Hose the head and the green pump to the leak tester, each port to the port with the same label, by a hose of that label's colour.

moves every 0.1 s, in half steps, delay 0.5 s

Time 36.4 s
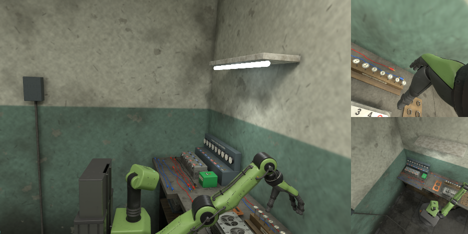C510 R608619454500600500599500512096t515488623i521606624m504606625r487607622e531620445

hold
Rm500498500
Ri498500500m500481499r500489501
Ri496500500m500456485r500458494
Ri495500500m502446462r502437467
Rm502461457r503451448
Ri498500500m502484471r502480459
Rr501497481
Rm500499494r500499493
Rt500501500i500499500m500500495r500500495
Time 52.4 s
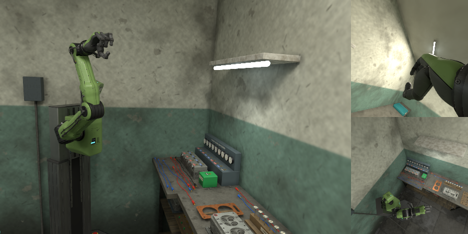C510 R435472499572548450540412473014t517527607i517567608m506543575r490540566e405540523

B500500590
B500500591
B500500592
B500500592
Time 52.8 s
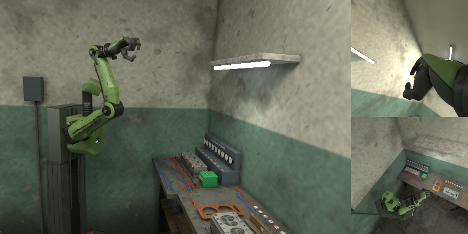C510 R459472522582548468545412484014t517527607i517567608m506543575r490540566e424540539

B500500592
B500500592
B500500593
B500500592
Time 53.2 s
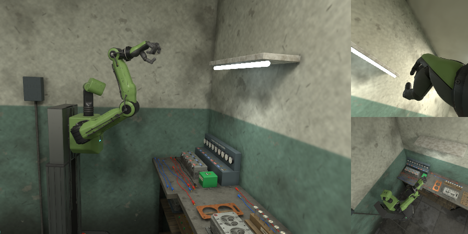C510 R478471554587548490548412496014t517527607i517567608m506543575r490540566e440540561

R499500503 B500500591
B500500589
R498500501 B500500587
B500500585
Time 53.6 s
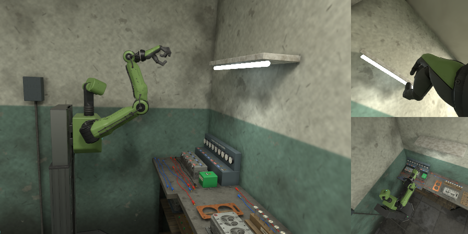C510 R489471591587548513548412508014t517527607i517567608m506543575r490540566e450540587

B500500583
B500500581
B500500578
B500500575
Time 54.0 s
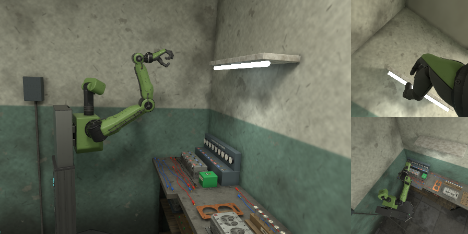C510 R489472627580548535544412520014t517527607i517567608m506543575r490540566e453540614

B500500571
B500500567
R499500498 B500500563
B500500560
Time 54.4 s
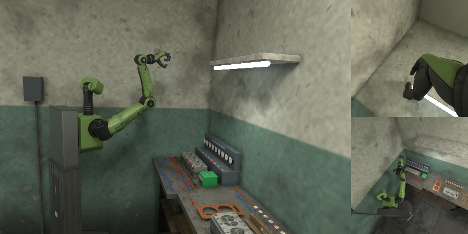C510 R482472660570548552538412530014t517527607i517567608m506543575r490540566e450540639

B500500555
B500500551
B500500546
B500500542
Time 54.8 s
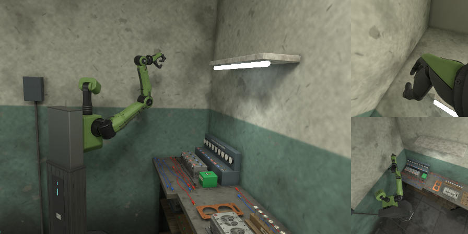C510 R470472685559548565532412537014t517527607i517567608m506543575r490540566e443540658

B500500536
R501498497 B500500531
B500500525
B500500520
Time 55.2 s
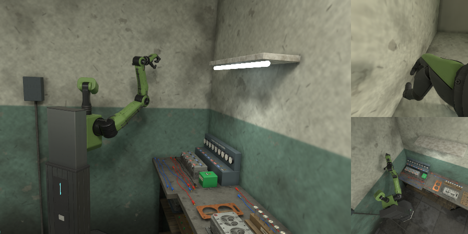C510 R458472703549548573526412541014t517527607i517567608m506543575r490540566e435540672

B500500515
B500500510
R500500500
hold
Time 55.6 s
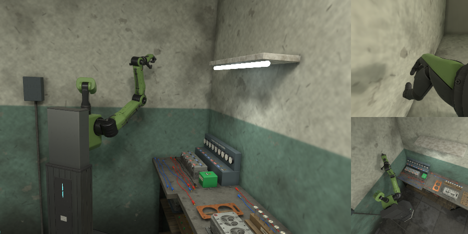C510 R449472712542548577522412543014t517527607i517567608m506543575r490540566e429540680

hold
R508524510503502503500
R518554523506504509500
R530590538508508514500
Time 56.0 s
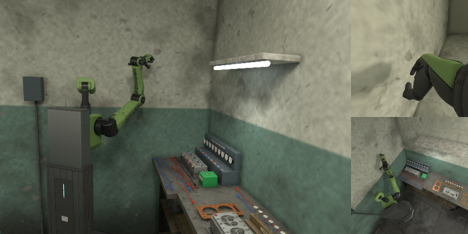C510 R446472716539548578521412544014t517527607i517567608m506543575r490540566e427540683

R535610540509508518500
R532622537509508518500
R528624532507508517500
R524626527502508516500
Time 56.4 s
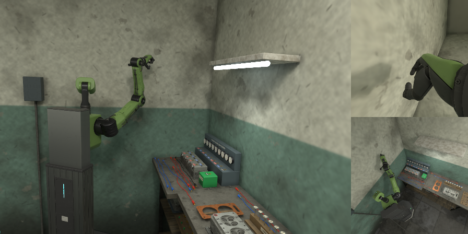C510 R448476717539548579524412541014t517527607i517567608m506543575r490540566e429545685

R519626527498506518500
R518626525495506521500
R518626523494506522500
R517626521493506520500
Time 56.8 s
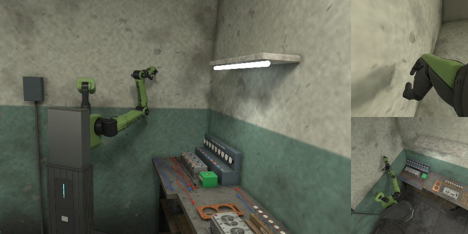C510 R454500725538547580536413534014t517527607i517567608m506543575r490540566e437570689

R515626522491506521500
R517626521490506523500
R516626519488506524500
R516626518486508525500
